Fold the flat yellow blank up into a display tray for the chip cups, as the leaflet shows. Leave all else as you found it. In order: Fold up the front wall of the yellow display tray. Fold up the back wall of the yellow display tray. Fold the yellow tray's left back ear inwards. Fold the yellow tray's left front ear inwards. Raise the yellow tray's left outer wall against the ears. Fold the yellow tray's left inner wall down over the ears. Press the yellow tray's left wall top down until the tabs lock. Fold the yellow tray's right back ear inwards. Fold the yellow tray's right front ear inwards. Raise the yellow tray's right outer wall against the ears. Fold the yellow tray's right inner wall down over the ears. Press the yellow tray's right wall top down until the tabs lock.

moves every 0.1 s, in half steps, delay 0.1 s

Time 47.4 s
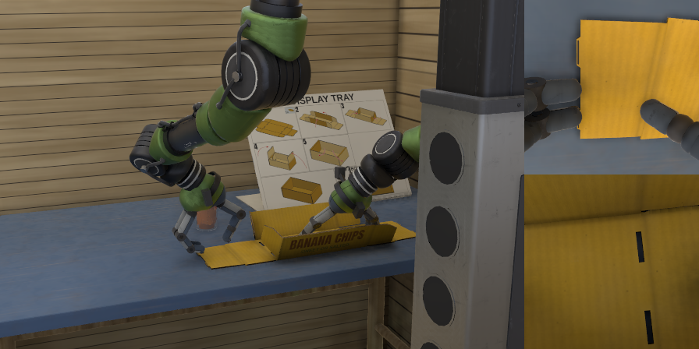C514 R539618591483584551593497536126t500411637i512582642m488588638e620525521 L474616562515599507592484537043t500530629i512470630m488470630e502523496

L507528505497500503500
L514516507
L520508509
L520504509
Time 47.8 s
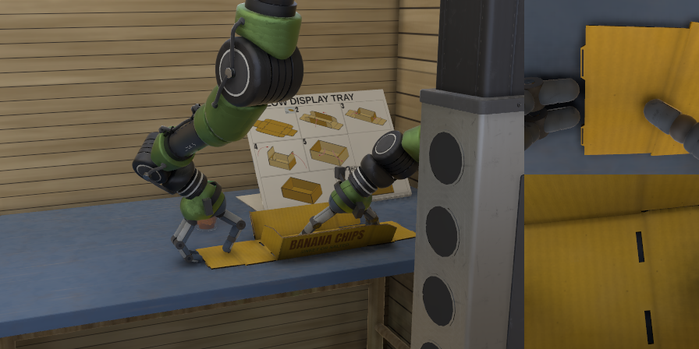C514 R539618591483584551593497536126t500411637i512582642m488588638e620525521 L474620563513599505592487537046t500532629i512469630m488469630e499522499

L515504506i500500501
Lm500500501
hold
Lm500502501
Li500503501
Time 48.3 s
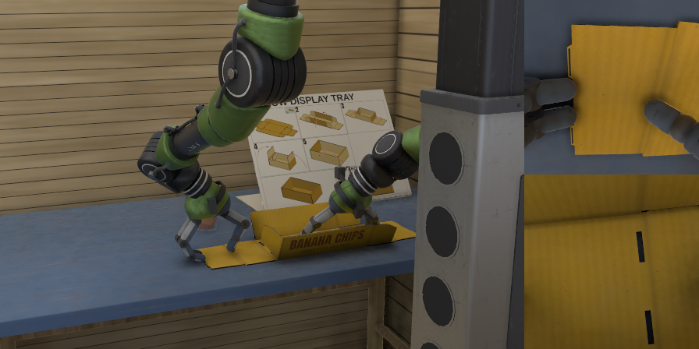C514 R539618591483584551593497536126t500411637i512582642m488588638e620525521 L476620564512599505592487537048t500532629i512467631m488467631e501522499

Lm500503501
L511506504i500504501
L514506504
L514502504m500504500
L511498504i500506500m500506500
L510492502
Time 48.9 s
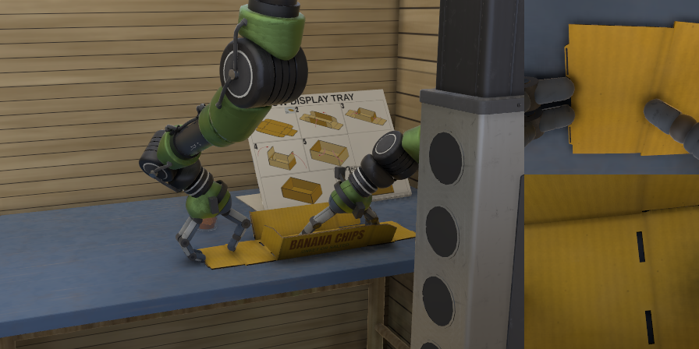C514 R539618591483584551593497536126t500411637i512582642m488588638e620525521 L477619564512599505592488537050t500532629i512465632m488465631e501523498

L510486502i500508499m500508499
L511478504i500509498m500509498
L512472505i500510497m500510497
L515468506i500511497m500511497
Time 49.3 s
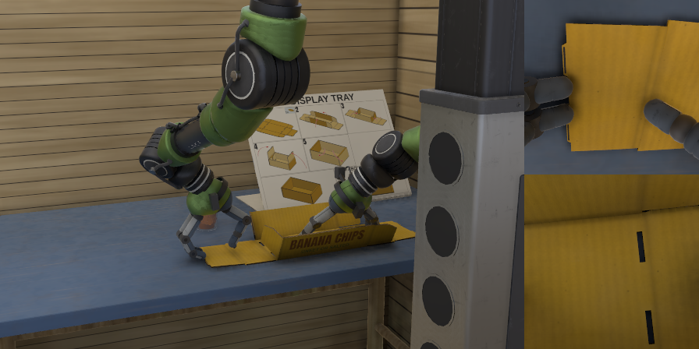C514 R539618591483584551593497536126t500411637i512582642m488588638e620525521 L477617564512599505592487537051t500532629i512464632m488464632e502523497

L518468506i500512496m500512496
L521468506i500512496
L522470508i500512496m500512496
Li500511497m500511497
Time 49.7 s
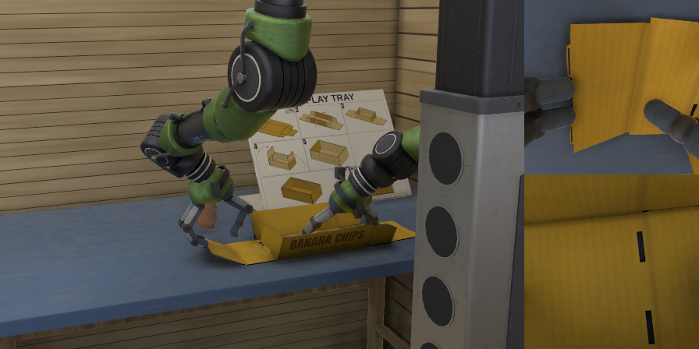C514 R539618591483584551593497536126t500411637i512582642m488588638e620525521 L478611565512599505592487537047t500532629i512468630m488468630e505524494

L514492504i500510498
Li500507499
Li500505500m500504500
L507506502i500503501m500502501
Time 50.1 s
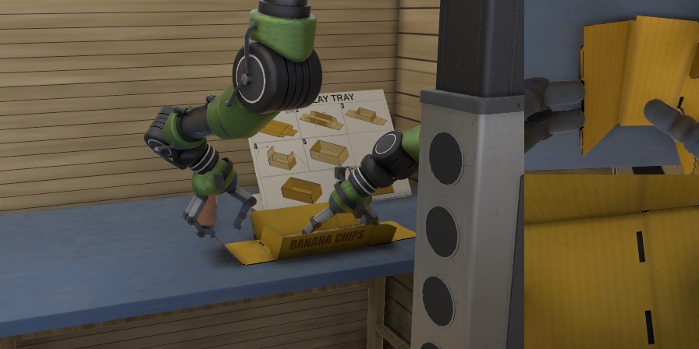C514 R539618591483584551593497536126t500411637i512582642m488588638e620525521 L480608565512599505592487537041t500532629i512474628m488474628e506524493

Li500501502m500501502
Li500500502m500500502
Li500500502m500499502
L494498499t500506508i500493510m500493510
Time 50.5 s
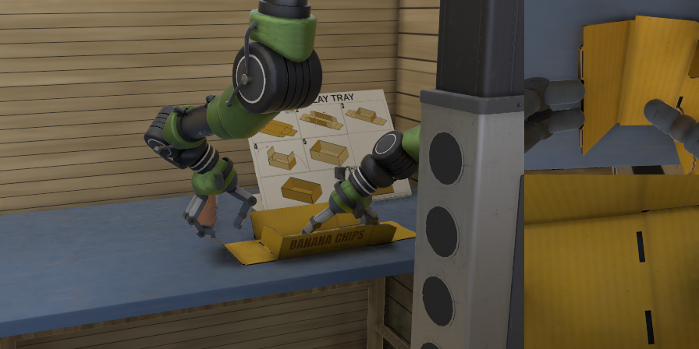C514 R539618591483584551593497536126t500411637i512582642m488588638e620525521 L480608565512599505592487537043t500532629i512472630m488472629e506524493

L482490494502500493500t500511516i500485520m500484520
L470494489504500489500i500486518m500485518
L462512485504500486500i500492508m500491508
L469532487504500486500t500503503i500499500m500499500
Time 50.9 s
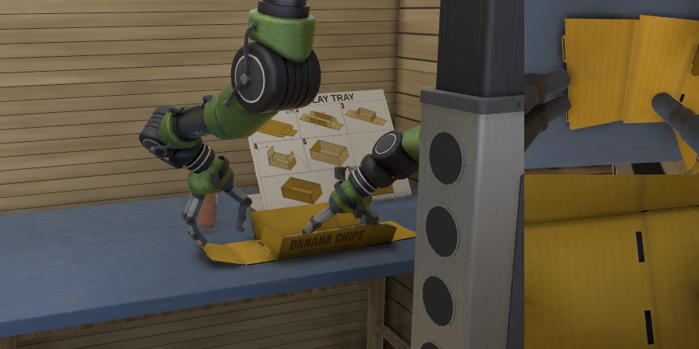C514 R540618591483584551593497536126t500411637i512582642m488587638e620525521 L477607564516599506592483536071t500543644i512455649m488455649e504523494

L489546496504500483500t500502501i500501498m500501498
L515542509506500482500i500500498m500501498
L541526518507500484500
L559510524
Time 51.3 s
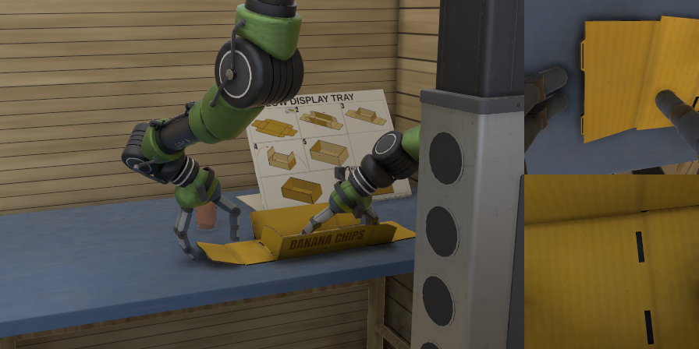C514 R539618591483584551593497536126t500411637i512582642m488588638e620525521 L476613563525596509589473536071t500545646i512456647m488456647e498522499

L571506527
L568502527497500503500
L555496520493500514500
L541486515491500523500
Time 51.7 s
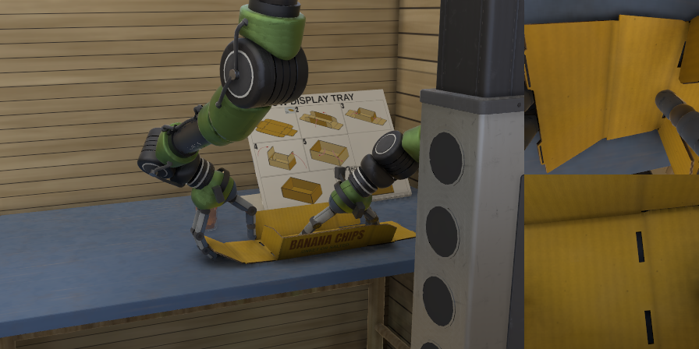C514 R539618591483584551593497536126t500411637i512582642m488588638e620525521 L485613567526596510589472535073t500545646i512455646m488455646e502523498

L531478513488500530500
L533470515490500526500
L535466515
L535468515501500502500
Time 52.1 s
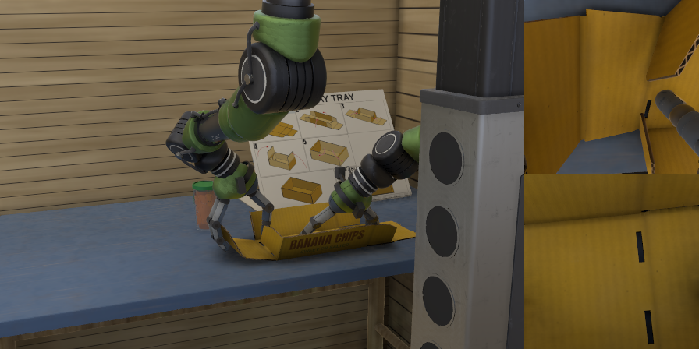C514 R539618591483584551593497536126t500411637i512582642m488588638e620525521 L491610569510599504592489537073t500545646i512455646m488455646e509524492

L529472513507500489500i500502500
L524478511510500481500m500503500
L520482509511500476500i500505500m500505500
L519486510514498473500i500505500
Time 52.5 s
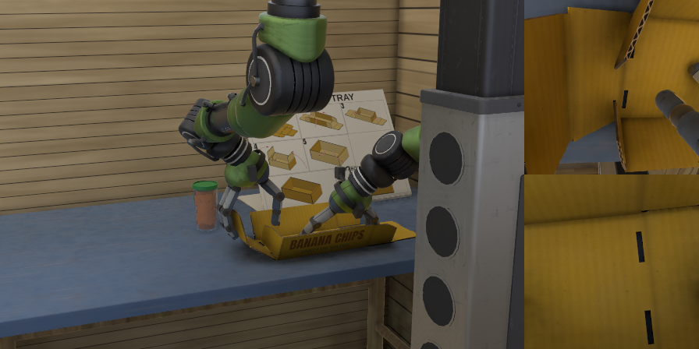C514 R539618591483584551593497536126t500411637i512582642m488588638e620525521 L496605571515599507592484536075t500545646i512453646m488453646e510524490

L518488509515498475500i500505500m500505500
L516490507517498476500i500505500
L516490507517498476500m500504500
L515492509518498478500
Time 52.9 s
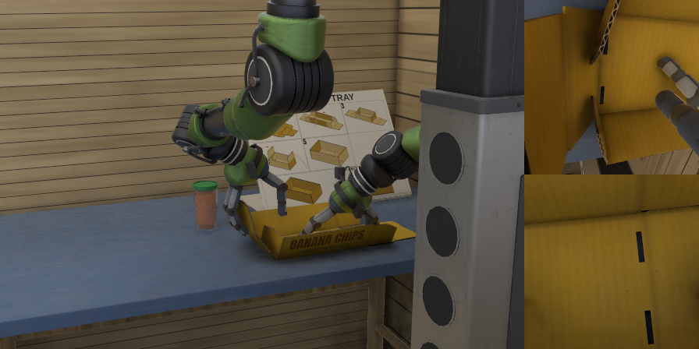C514 R539618591483584551593497536126t500411637i512582642m488588638e620525521 L500602572529595515588468535072t500545646i512456646m488456646e510524489

L514494507516496479500
L514496507518496480500i500502501
L514496507516496479500m500502501
L514498504516496479500m500501501
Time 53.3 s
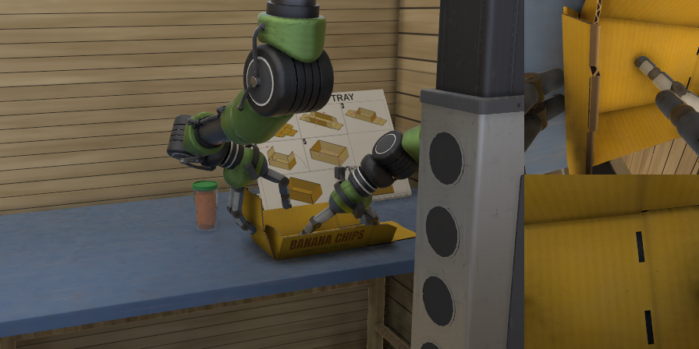C514 R539618591483584551593497536126t500411637i512582642m488588638e620525521 L502601574539588525582454533071t500545646i512457647m488457646e510524489

L511498504516494479500
L509498505516494482500i500501500m500501500
L509498505516494482500
L508500504516494482500
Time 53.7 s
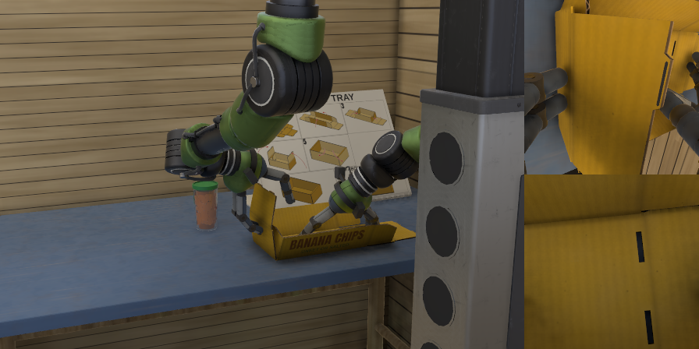C514 R539618591483584551593497536126t500411637i512582642m488588638e620525521 L504600574548581535576442530071t500545646i512457647m488456647e509524489

L507502502516492482500i500500499
L504502502514492486500
Li500499499
L487502497503498500500i500498500
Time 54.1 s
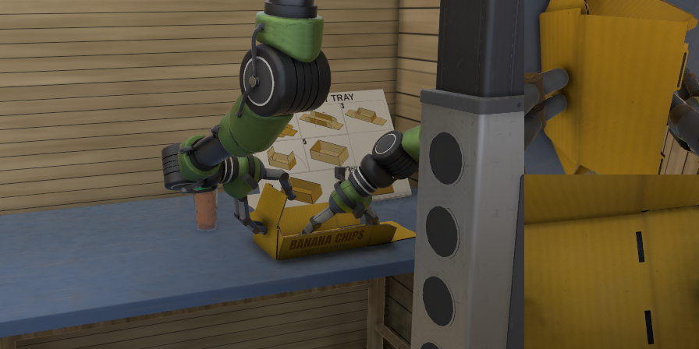C514 R539618591483584551593497536126t500411637i512582642m488588638e620525521 L505599574553573543569433528071t500545646i512458647m488456647e509524490

L455500486495502509500m500502500
L424494474491502520500
L408486467487502529500
L404480462487500531500
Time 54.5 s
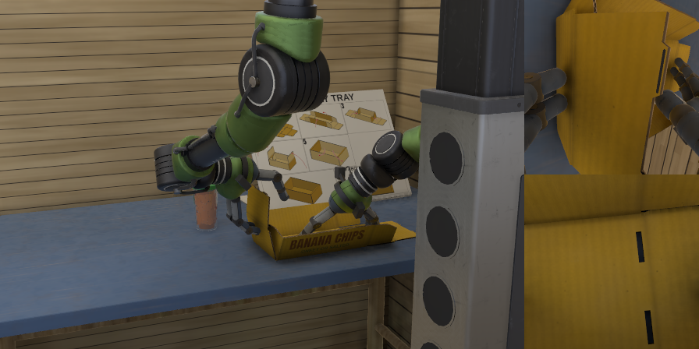C514 R539618591483584551593497536126t500411637i512582642m488588638e620525521 L500599572551575542572436528072t500545646i512456647m488456647e508524489

L401472462487500529500m500499500
L395474460491500523500
L389486459493500516500
L402498466
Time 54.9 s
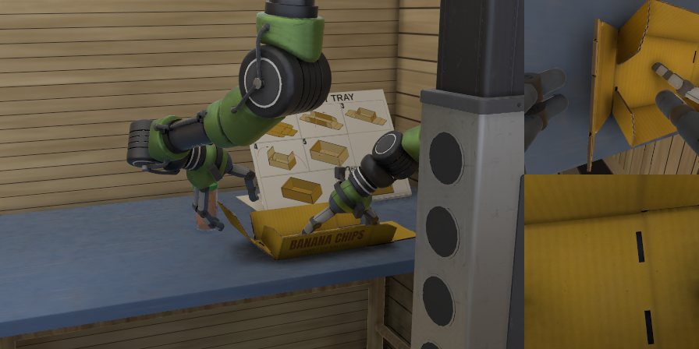C514 R540618591483584551593497536126t500411637i512582642m488588638e620525521 L483595565537585537581451532072t500545646i512456647m488456647e508524488

L437504480
hold
L493502498
hold
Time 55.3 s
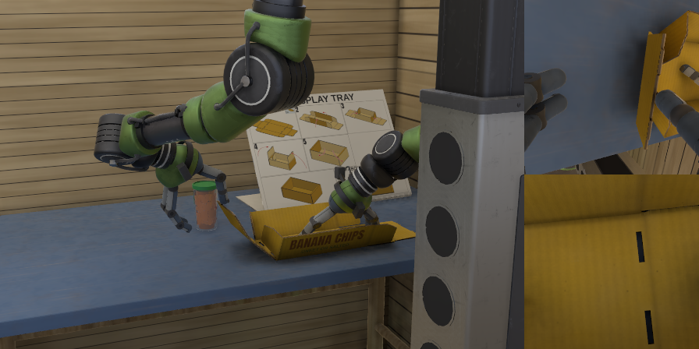C514 R539618591483584551593497536126t500411637i512582642m488588638e620525521 L470595561534587536583454532072t500545646i512456647m488456647e503524490

hold
hold
hold
L486514499t500493491i500508490m500507490
L475528495t500488484i500512484m500512484
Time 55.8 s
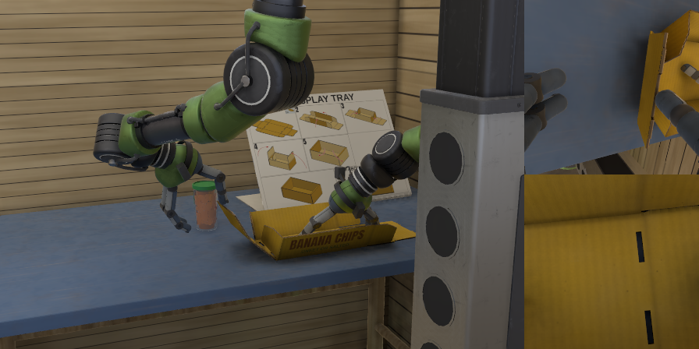C514 R539618591483584551593497536126t500411637i512582642m488588638e620525521 L470595561534587536583454532072t500545646i512456647m488456647e503524490

L471550493502498499500t500489486i500510486m500511486
L481566495503498497500t500494499i500502500m500503500
L503566503506498495500t500499497i500501498m500501498
L527552511508498494500t500495497i500504498m500503498
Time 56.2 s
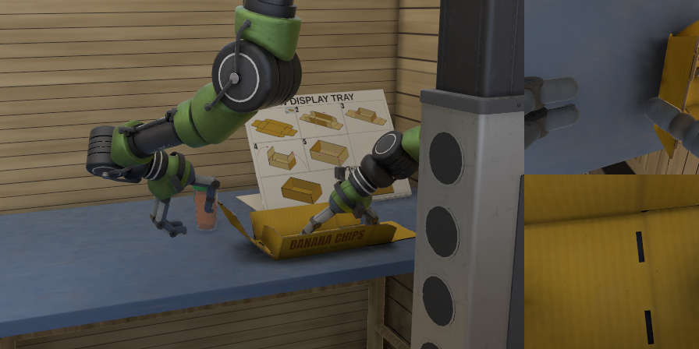C514 R539618591483584551593497536126t500411637i512582642m488588638e620525521 L467601559534586537582453533048t500533632i512468633m488468633e498523493

L549524519511496491500t500487492i500511494m500510494
L563496523512494490500t500501498i500500498m500499498
L572474524517492486500
L576462523520490484500
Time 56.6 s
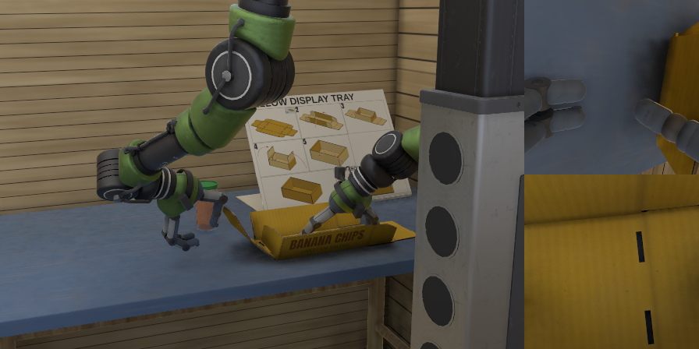C514 R539618591483584551593497536126t500411637i512582642m488588638e620525521 L474606562538582543579447531037t500527628i512473630m488472630e500523492

L579464523523490484500m500498500
L579470523523488484500
L577480522523488484500
L575488522523486487500
